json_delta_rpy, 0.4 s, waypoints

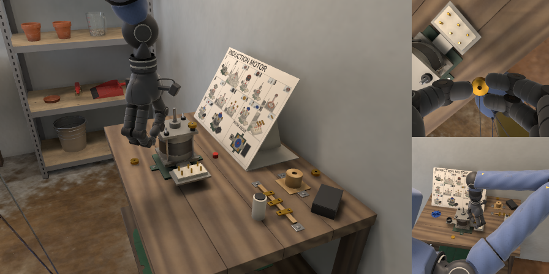R 574 -163 154, 0 -1 -100, -65 -76 1, 14, tips 0 -21 159, 15 15 160, -15 15 161. Base. Camera 481 -882 542, 28 84 -47, 95 -32 0

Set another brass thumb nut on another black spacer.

{"arm": {"position": {"x": 32.9, "y": 98.3, "z": 30.9}, "rotation": {"roll": 0.0, "pitch": 0.2, "yaw": 0.0}, "grip": 0.00, "thumb": {"thumb_x": 0.0, "thumb_y": 4.0, "thumb_z": -1.7}, "index": {"index_x": 0.0, "index_y": -3.6, "index_z": -1.5}, "middle": {"middle_x": 0.0, "middle_y": -3.5, "middle_z": -1.4}}, "base": {"forward": 0.0, "left": 0.1, "turn_left": 0.0}}
